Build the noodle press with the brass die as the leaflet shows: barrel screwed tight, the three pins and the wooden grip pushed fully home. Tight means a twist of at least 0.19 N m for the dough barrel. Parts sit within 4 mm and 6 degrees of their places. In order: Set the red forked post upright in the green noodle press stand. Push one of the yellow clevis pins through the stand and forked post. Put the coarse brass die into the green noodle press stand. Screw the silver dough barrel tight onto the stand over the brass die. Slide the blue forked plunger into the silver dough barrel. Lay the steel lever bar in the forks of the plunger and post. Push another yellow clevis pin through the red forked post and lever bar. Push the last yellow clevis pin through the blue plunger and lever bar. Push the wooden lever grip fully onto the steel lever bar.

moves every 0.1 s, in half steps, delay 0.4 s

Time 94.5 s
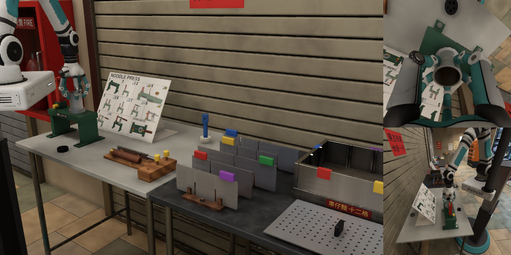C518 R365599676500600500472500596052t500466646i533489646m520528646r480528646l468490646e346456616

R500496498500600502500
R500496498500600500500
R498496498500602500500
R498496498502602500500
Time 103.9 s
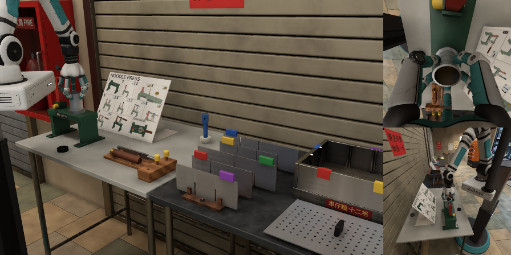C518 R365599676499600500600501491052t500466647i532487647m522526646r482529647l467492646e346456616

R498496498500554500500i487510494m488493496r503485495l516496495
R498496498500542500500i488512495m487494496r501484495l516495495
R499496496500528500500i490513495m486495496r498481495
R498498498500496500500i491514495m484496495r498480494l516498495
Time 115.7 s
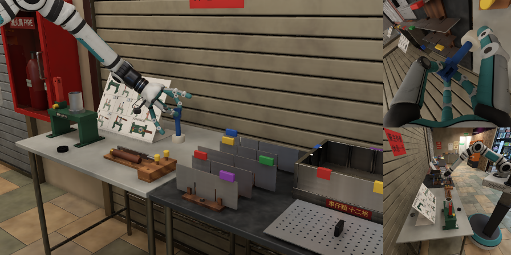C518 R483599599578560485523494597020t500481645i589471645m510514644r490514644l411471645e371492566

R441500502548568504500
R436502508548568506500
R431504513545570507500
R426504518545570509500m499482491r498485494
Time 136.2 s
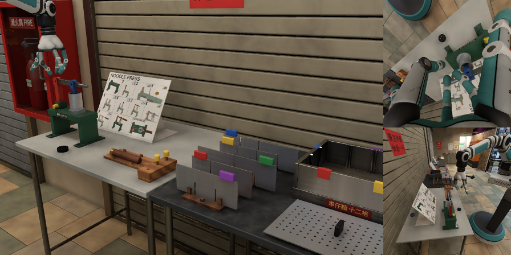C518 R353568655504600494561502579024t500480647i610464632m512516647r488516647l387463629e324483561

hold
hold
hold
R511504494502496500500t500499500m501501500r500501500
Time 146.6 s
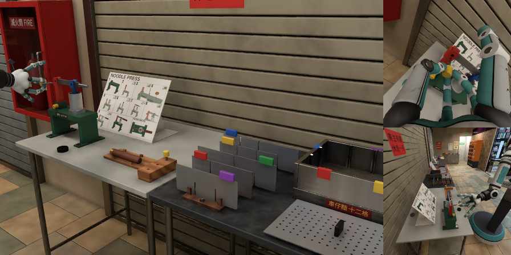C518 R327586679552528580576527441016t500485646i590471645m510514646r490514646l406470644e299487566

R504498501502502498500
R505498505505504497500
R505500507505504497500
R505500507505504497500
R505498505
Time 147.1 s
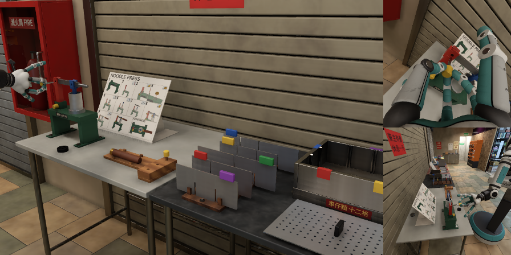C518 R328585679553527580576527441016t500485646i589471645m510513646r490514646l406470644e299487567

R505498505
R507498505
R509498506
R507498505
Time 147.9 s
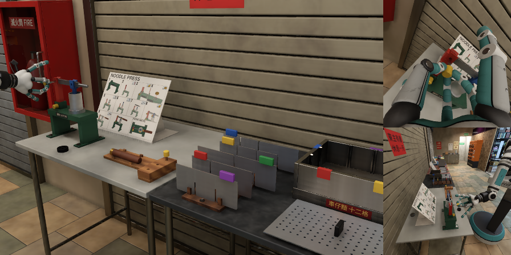C518 R330586683556524580575527439016t500485646i589471645m510513646r490514646l406470644e300491569

R507498505t500522486r514483487
R507498505
R507498505
R507498505
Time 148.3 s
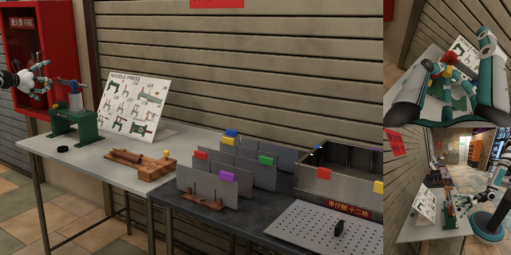C518 R332586685556524580575527439016t500485646i589471645m510513646r490514646l406470644e300492570

R507498505
R507498507
R509498508
R509498506
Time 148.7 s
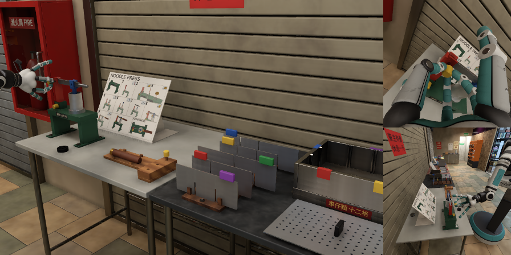C518 R333586687556524580575527439016t500485646i589471645m510513646r491514646l406470644e301493570

R507498505
R507498505
R507498505
hold
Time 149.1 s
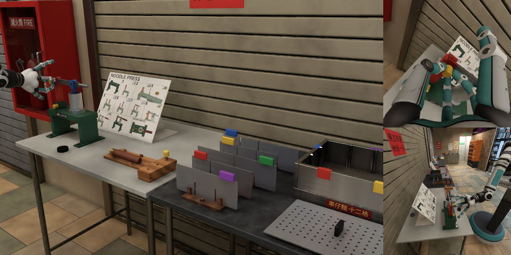C518 R335586689556524580575527439016t500485646i589471645m510513646r491514646l406470644e302494571

hold
hold
hold
Rt500512493m493490493r507491494
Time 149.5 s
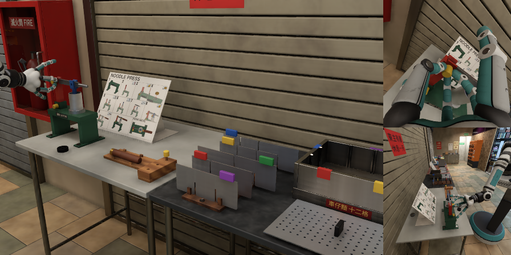C518 R336586690556524580575527439016t500485646i589471645m510513646r491514646l406470644e303495572

Rt500499500m500499500r500499500
Rm500501500r500501500
Rm500501500r500501500
Rt500500499r500501499
Rm501501499
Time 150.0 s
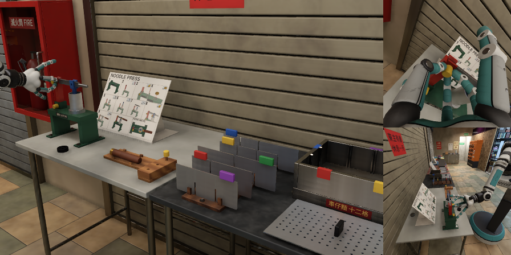C518 R336586690556524580575527440017t500484646i589471645m510513646r490514646l406470644e303495571

Rt500495499i502500499m503504499r497504499l499500499
Rt500490500i512496493m506508500r494508500l490497493
Rt500488501i513496492m505507501l489496492
Ri513496492m503504501r497504501l487496491
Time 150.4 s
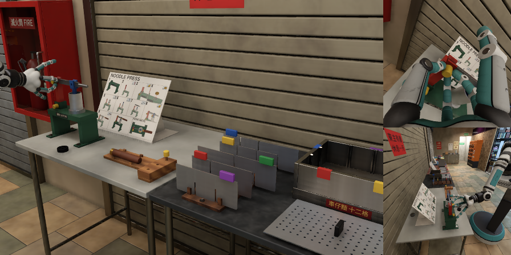C518 R336586690556524580575527439021t500482646i589471645m511515646r489515646l406470644e303495571

R500498498t500498501i512496491l489496491
Rt500502500i511496491l492497493
R495496491l495498495
R487494480
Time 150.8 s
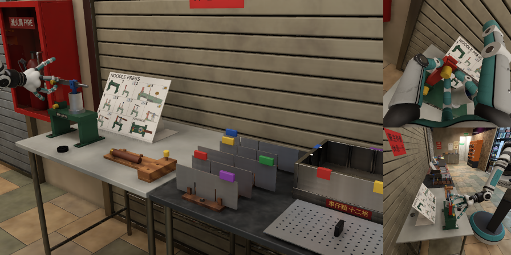C518 R336586690556524580575527439040t500471647i601467639m516522646r484522646l396466637e303495571

R484494463500502500500i502499498
R491498446500508502500l499500499
R517506436495516505500i501500499
R554514432490524509500
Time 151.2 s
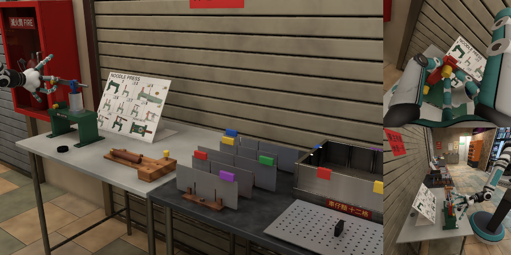C518 R334585687556524579575527439039t500473647i612464630m516522646r484522646l388463630e302493571

R580522430490530511500
R591526428490534511500
R590528424488536510500
R586526419488536512500
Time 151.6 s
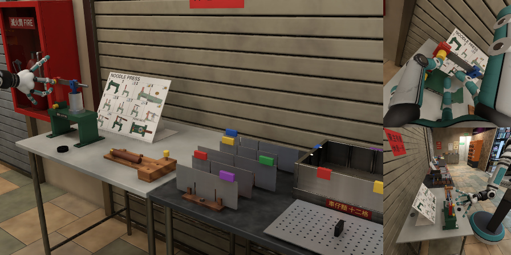C518 R341588673565530570564528428038t500473647i612463629m516522646r484522646l388463629e302488567

R585524417490538513500
R581524414490538513500
R577524411491538515500
R574524407491538515500
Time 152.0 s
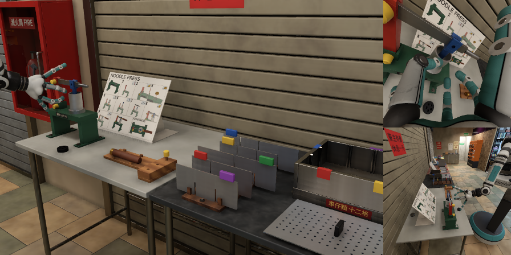C518 R359594658576540551544526414038t500473647i613463629m516522646r484522646l387463629e308486566

R570524404491538515500
R567524402493540517500
R565524399495542517500
R561524399497544518500
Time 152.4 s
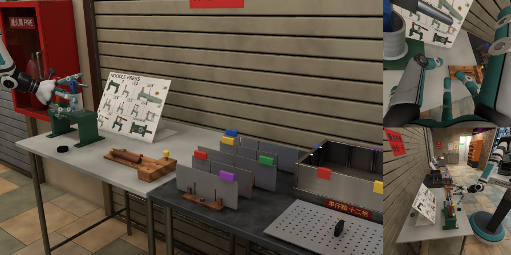C518 R378601635582553521510522403038t500473647i613463629m516522646r484522646l387463629e316484564

R556524396497546520500
R552524393498550522500
R552526393502554523500
R552528393506558523500
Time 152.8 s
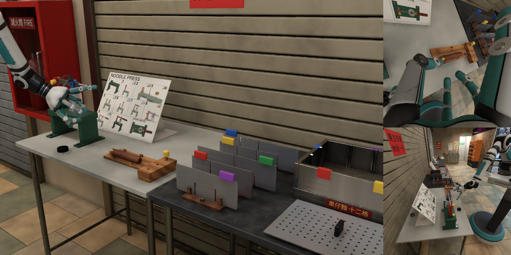C518 R391606615578563497480519404038t500473647i613463629m516522646r484522646l387463629e325483561

R551530397512564526500
R554530406519570530500
R561530423528572529500
R570528447534572526500
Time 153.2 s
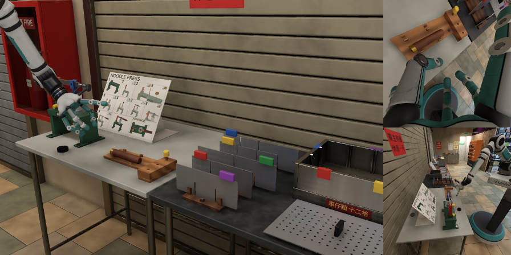C518 R402613590558576470441514421038t500473647i613463629m516522646r484522646l387463629e338483556

R584522471539568523500
R600516494544564517500
R612508508547558510500
R617500517546550504500
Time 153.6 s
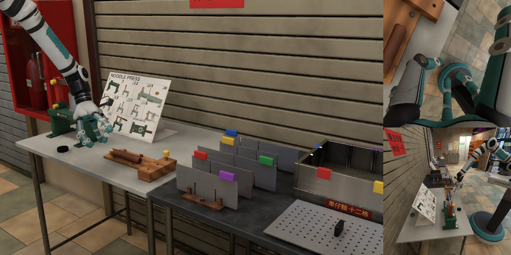C518 R415621573521591465406508466038t500473647i613463629m516522646r484522646l387463629e355487546

R616492521543542499500
R616486523541534495500
R610486522538528492500
R602490521532522491500
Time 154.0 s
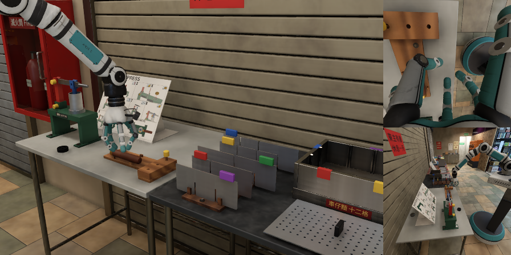C518 R439623575502600494401502512038t500473647i613463629m516522646r484522646l387463629e371496536

R578500519524516492500
R542510515515510494500
R514512510
R503506505
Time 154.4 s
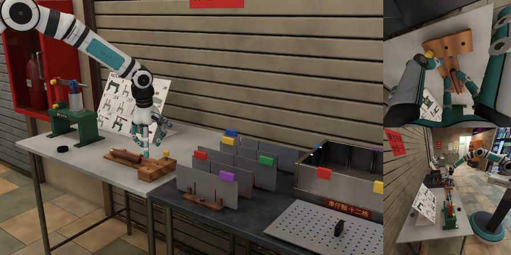C518 R465621581507598521406500535038t500473647i613463629m516522646r484522646l387463629e380508530

hold
R496498499500500498500
hold
hold
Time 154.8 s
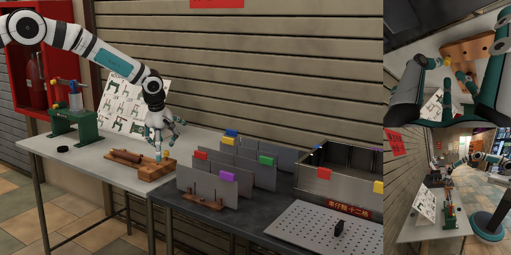C518 R472623584511596527408499539038t500473647i613463629m516522646r484522646l387463629e383515529

hold
hold
hold
R494496497
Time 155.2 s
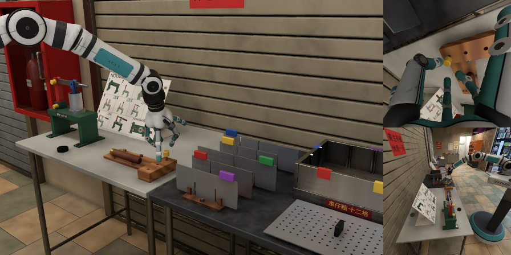C518 R472624584511596527408500539038t500473647i613463629m516522646r484522646l387463629e383514529

hold
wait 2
R499512504t500501500m499500500
R501528508502500500500t500505498i498501502m497497499r502497499l501500501
R500534510t500501500i501500500m499499500r500499500l499500500
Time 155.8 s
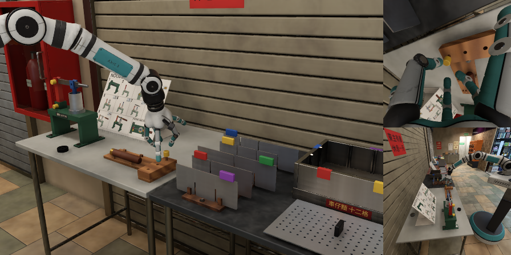C518 R471623584511596527408500539038t500473647i613463629m516522646r484522646l387463629e383514529

R501532508t500503499i500500501m499498499r501498499l500500501
R501530508t500507497i495501504m497495497r504495497l504501504
R499524506t500499501i499500500m500500501r500500501l501500501
R498512502i502499498
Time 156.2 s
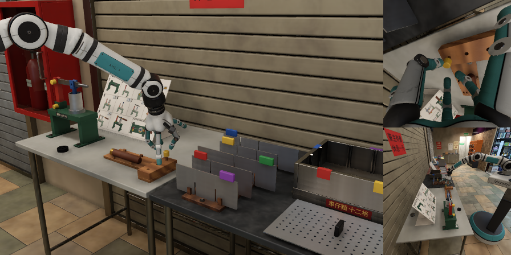C518 R472629585511596527408499539034t500476646i612464630m514520646r485521646l387463629e383519530

hold
hold
R498496498
Rt500502500m499498500r501498500
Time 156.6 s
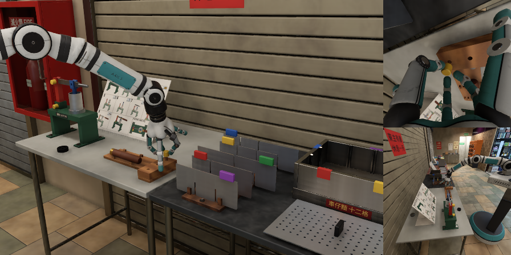C518 R472635587511596527408500539033t500475646i612463630m514520647r486520646l388464630e384525531

Rt500506500m497495500r503495500
Rt500509500m495492500r505493500
Rt500508500m496495500r503495500
Rt500506499m496495499r504495499
Rt500502499m498498499r501498499
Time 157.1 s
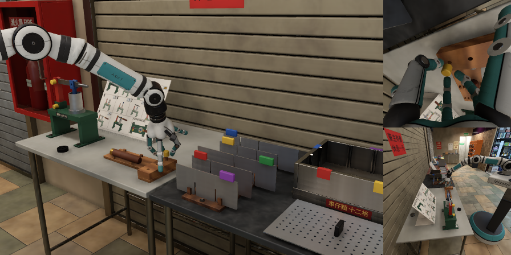C518 R472634587511596527408500539028t500478647i613463628m513518647r487518647l388463630e384525531

Rt500510494i497501503m494491494r506492494l501501501
Rt500519488i494502505m489485489r511486489l504501504
R498494498t500524483i494502505m486481485r514482486l507502506
R498482498i494502505
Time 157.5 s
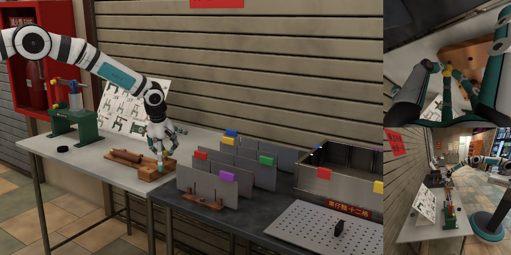C518 R472634587511596527408500539020t500483647i613463628m511514648r489515647l388463630e384525531

R498468498i494502505l506502505
R496454497t500522485i494502505r512482487l506502505
R492448497498500500500i494502504l506502505
R476452496492496501500i494502504
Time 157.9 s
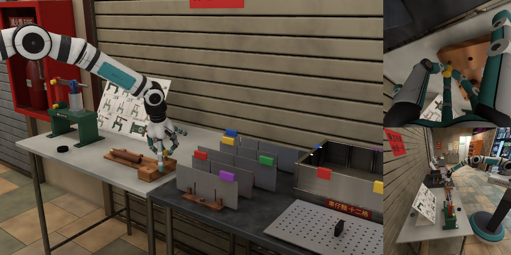C518 R472633587511596527408500539016t500485645i607465634m510513646r490514646l393465634e384524531

R453466492483488503500i494502504
R425488486471480503500i493502504
R402506482461472502500
R388510478452462498500
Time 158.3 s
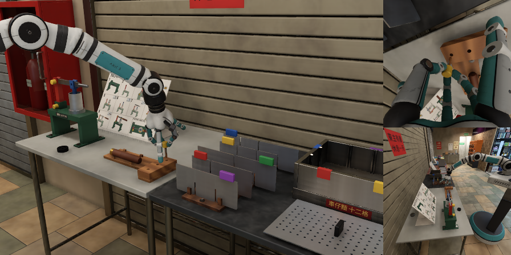C518 R470623587511596525407501538016t500485645i600467639m509513646r490514646l399467639e382515531

R383506473446454495500i496502502
R390494476443448489500
R403482484444442483500i496502502
R419470499449438479500
